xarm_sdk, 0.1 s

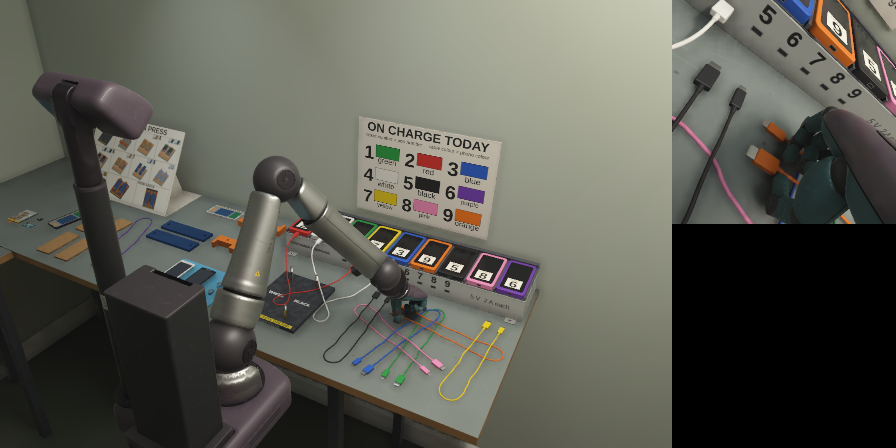R 532 -197 822, -1 -7 -100, 99 -14 0, 5, tips 18 32 107, 18 62 108, 7 43 74, -10 40 66, -21 39 59. Base. Camera -618 -636 1802, 76 43 -49, 49 -87 0
arm.set_servo_cartesian([532.0, -197.0, 821.6, 180.0, 4.3, 82.0])
arm.set_gripper_position(48)
arm.move_thumb(17.9, 32.0, 106.8)
arm.move_index(17.9, 61.6, 107.9)
arm.move_middle(6.6, 43.3, 73.7)
arm.move_ring(-9.5, 39.9, 66.4)
arm.move_little(-21.1, 39.3, 59.4)
base.move(0.0, 0.0, 0.0)

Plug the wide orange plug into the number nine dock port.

arm.set_servo_cartesian([532.5, -197.3, 820.6, 179.9, 4.3, 82.0])
arm.move_thumb(17.8, 32.2, 106.7)
arm.move_index(17.7, 61.3, 107.7)
arm.move_middle(6.6, 43.6, 73.5)
arm.move_ring(-9.6, 39.6, 66.1)
arm.move_little(-21.4, 39.7, 58.9)
base.move(0.0, 0.1, 0.0)
